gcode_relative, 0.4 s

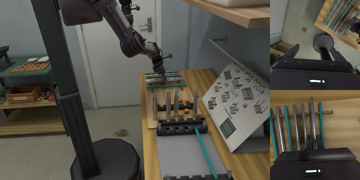R 496 -40 57, 31 -13 -94, -39 -92 0, 11. L 372 245 333, 0 0 -100, 0 -100 0, 110. Base. Camera -86 -1015 634, 30 81 -49, 92 -39 -8

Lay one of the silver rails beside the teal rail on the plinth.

T1 G91 G1 X-20.6 Y-61.0 Z57.2 A0.1 B0.1 C-4.5 S7.2
T2 G91 G1 X-0.2 Y-0.4 Z0.1
